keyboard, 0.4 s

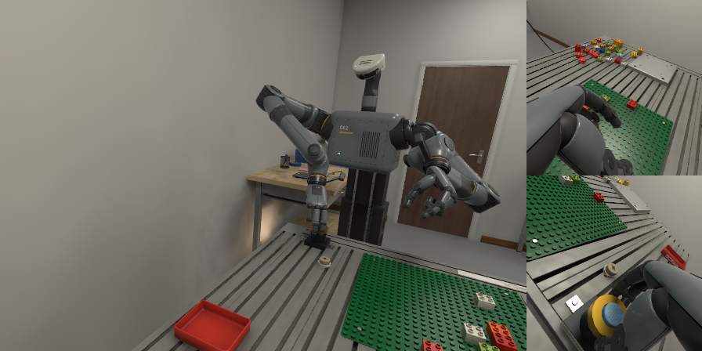R 205 364 863, 1 100 1, -16 1 -99, 49, tips 17 15 124, 27 81 125, 6 79 124, -13 40 65. L 412 223 677, -66 73 -15, -36 -14 92, 27, tips 16 -16 123, 26 -76 125, 6 -44 75, -13 -40 66. Base. Camera 426, 1 23 97, 100 -6 0

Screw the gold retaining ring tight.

R> e19 x17 thumb 2 13 -4 index -1 -11 -2 middle 0 -9 -2 ring 0 0 -2
